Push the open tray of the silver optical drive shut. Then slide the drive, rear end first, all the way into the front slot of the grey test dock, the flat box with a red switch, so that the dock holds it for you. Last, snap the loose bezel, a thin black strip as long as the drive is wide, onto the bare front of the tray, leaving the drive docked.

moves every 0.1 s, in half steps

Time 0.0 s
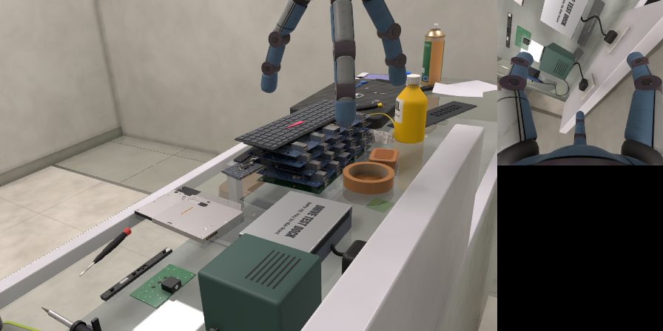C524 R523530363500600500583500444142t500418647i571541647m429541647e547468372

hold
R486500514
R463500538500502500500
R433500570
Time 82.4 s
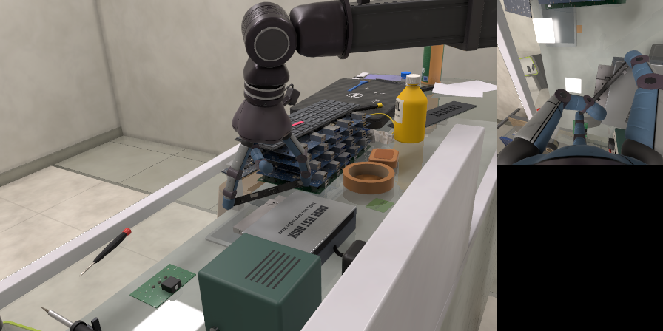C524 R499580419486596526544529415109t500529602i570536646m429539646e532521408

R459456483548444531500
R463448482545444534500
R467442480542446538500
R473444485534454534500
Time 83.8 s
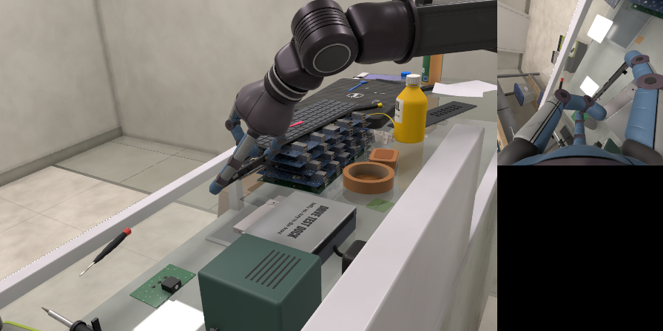C524 R490567416445573540558568456109t500529602i570536646m429539646e549522396

R500564500e494554502
R500572500e494560502
R500572500e494562502
R500564500e500560500
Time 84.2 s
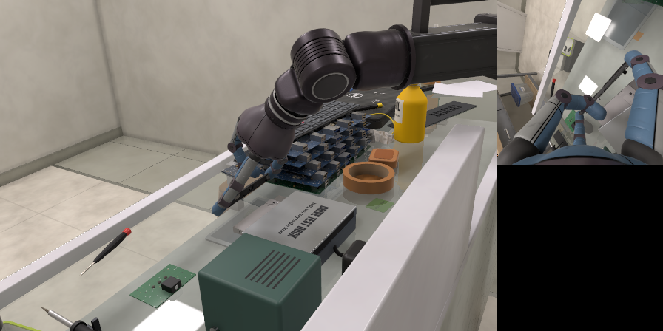C524 R490577416446574539559567455109t500528602i570536646m429539646e548531396

R500548500e503552497
hold
hold
hold
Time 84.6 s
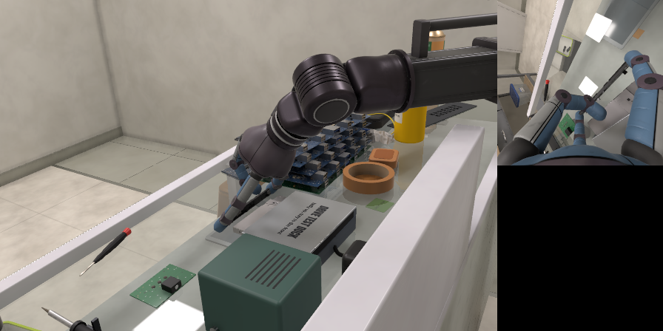C524 R490583416445573540558568456109t500529602i570536646m429539646e549538396

hold
R506500493
R512500487
R516500485
R513500489
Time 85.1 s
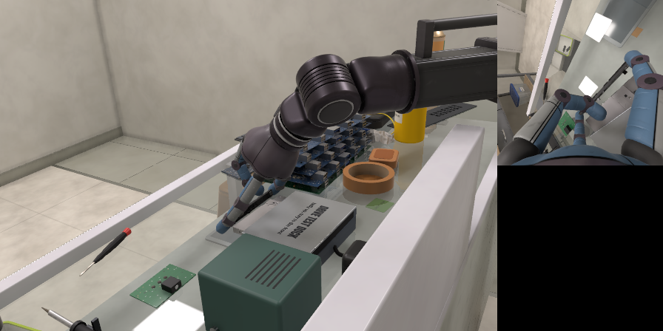C524 R491583414445573540558568456109t500529602i570536646m429539646e550538394

R508500493
R507500495
R505500496
R506500498
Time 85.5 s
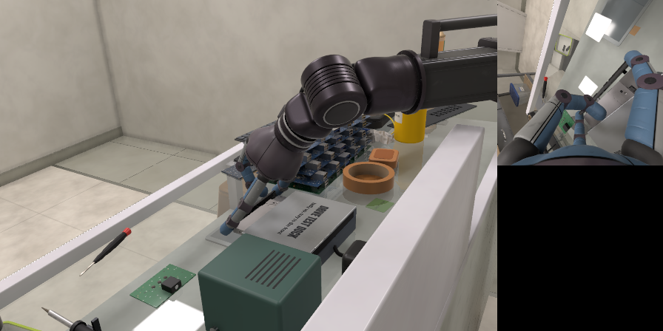C524 R493583413445573540558568456109t500528602i570536646m429539646e551538393

R503500497
R503500497
R503500497
R504500499
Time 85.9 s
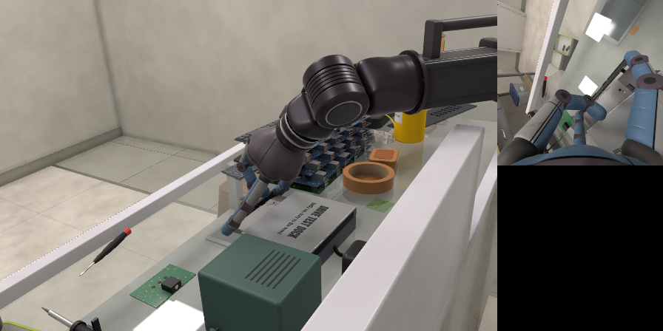C524 R493583413445573540558568456109t500529602i570536647m430539647e552538393

R504500499
hold
hold
hold
R498500501
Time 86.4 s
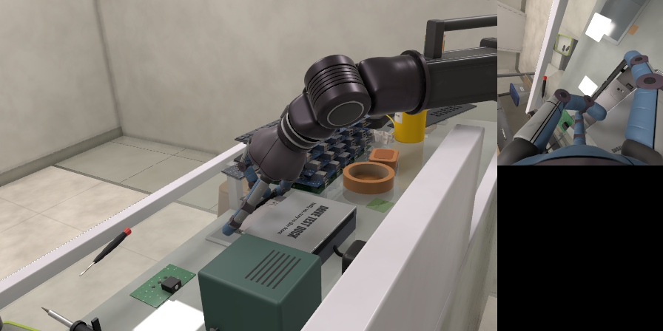C524 R494583412445573540558568455108t500529602i570536647m430538647e552538393

R495500504
R493500505
R493500505
R495500504498500501500
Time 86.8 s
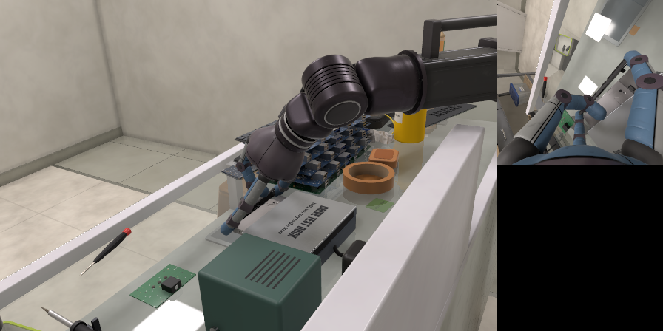C524 R493583413445573540558568456108t500528602i570536647m430538647e551538393

R497500503496502501500
hold
hold
hold
hold
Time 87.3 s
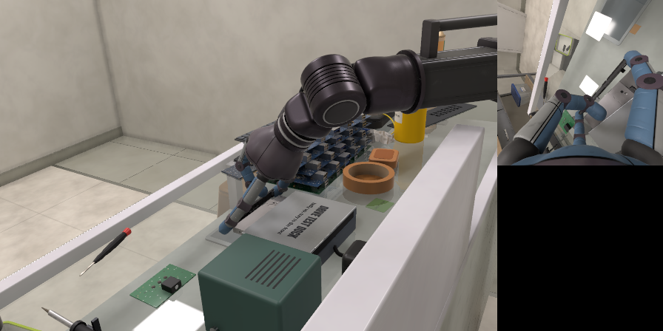C524 R493583413445573539557568454109t500529602i570536647m430538647e551538394

R500500500
R500502500
hold
R500502500
R500502500501500502500
hold
